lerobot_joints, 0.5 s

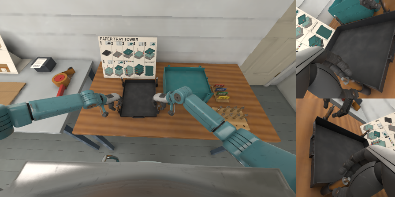R joints 30 15 -45 75 42 -51 -22, 472 -51 83, 0 0 -100, 59 81 0, 29, tips 15 24 125, 24 68 125, 6 69 125. L joints 50 46 -87 88 39 -28 31, 465 205 82, 0 0 -100, -84 54 0, 28, tips 15 -25 124, 24 -68 125, 7 -69 125. Torso joints 433. Base. Camera 103 2 717, 56 2 -83, 3 -100 0
{"right_j1.pos": 30.3, "right_j2.pos": 15.0, "right_j3.pos": -45.3, "right_j4.pos": 75.4, "right_j5.pos": 42.3, "right_j6.pos": -51.4, "right_j7.pos": -21.6, "right_grip.pos": 30, "right_thumb_x.pos": 15.4, "right_thumb_y.pos": 24.4, "right_thumb_z.pos": 124.8, "right_index_x.pos": 24.3, "right_index_y.pos": 68.4, "right_index_z.pos": 125.2, "right_middle_x.pos": 6.4, "right_middle_y.pos": 68.9, "right_middle_z.pos": 125.2, "left_j1.pos": 50.4, "left_j2.pos": 46.1, "left_j3.pos": -87.1, "left_j4.pos": 87.9, "left_j5.pos": 38.6, "left_j6.pos": -28.0, "left_j7.pos": 31.2, "left_grip.pos": 29, "left_thumb_x.pos": 15.0, "left_thumb_y.pos": -25.2, "left_thumb_z.pos": 124.1, "left_index_x.pos": 24.4, "left_index_y.pos": -68.3, "left_index_z.pos": 125.1, "left_middle_x.pos": 6.9, "left_middle_y.pos": -68.6, "left_middle_z.pos": 125.0, "t1.pos": 432.8, "forward.pos": 0.0, "left.pos": 0.0, "turn_left.pos": 0.0}

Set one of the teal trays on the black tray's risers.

{"right_j1.pos": 30.8, "right_j2.pos": 16.5, "right_j3.pos": -44.4, "right_j4.pos": 80.7, "right_j5.pos": 41.6, "right_j6.pos": -55.6, "right_j7.pos": -18.3, "right_grip.pos": 32, "right_thumb_x.pos": 15.5, "right_thumb_y.pos": 23.7, "right_thumb_z.pos": 124.8, "right_index_x.pos": 24.3, "right_index_y.pos": 69.5, "right_index_z.pos": 125.2, "right_middle_x.pos": 6.4, "right_middle_y.pos": 69.9, "right_middle_z.pos": 125.1, "left_j1.pos": 52.5, "left_j2.pos": 48.3, "left_j3.pos": -86.7, "left_j4.pos": 93.4, "left_j5.pos": 39.1, "left_j6.pos": -31.7, "left_j7.pos": 32.8, "left_grip.pos": 31, "left_thumb_x.pos": 15.1, "left_thumb_y.pos": -25.1, "left_thumb_z.pos": 124.0, "left_index_x.pos": 23.4, "left_index_y.pos": -69.3, "left_index_z.pos": 125.1, "left_middle_x.pos": 6.9, "left_middle_y.pos": -69.9, "left_middle_z.pos": 124.9, "t1.pos": 432.6, "forward.pos": 0.0, "left.pos": -0.2, "turn_left.pos": 0.0}
